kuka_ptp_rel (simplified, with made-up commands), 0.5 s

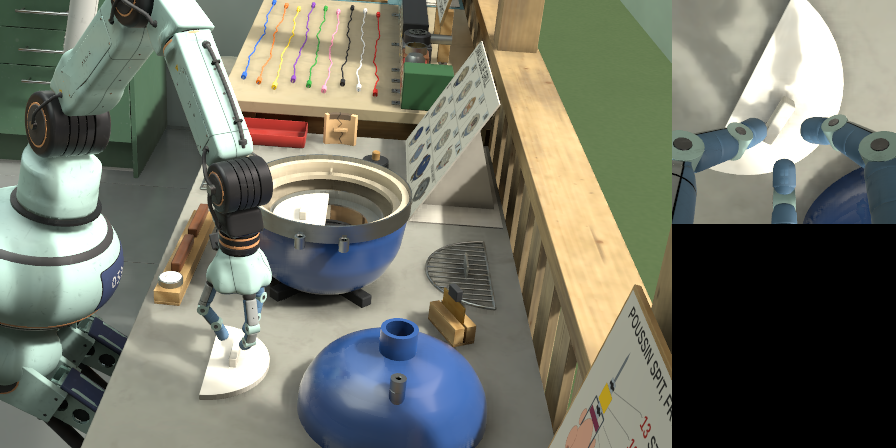R joints 49 27 97 12 49 -56, 324 -381 59, 1 1 -100, 100 0 1, 30, tips 0 -23 146, 20 11 147, -20 12 147. Torso joints 160. Base. Camera 482 -1634 901, -1 89 -46, 100 5 6

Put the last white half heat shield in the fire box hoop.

PTP_REL {A1 -0.18, A2 1.89, A3 0.44, A4 0.42, A5 -2.29, A6 -0.47}
GRIP(15.7)
SET_thumb({thumb_x 0.0, thumb_y 4.3, thumb_z -1.7})
SET_index({index_x -6.3, index_y -3.1, index_z -2.1})
SET_middle({middle_x 5.4, middle_y -3.5, middle_z -2.0})
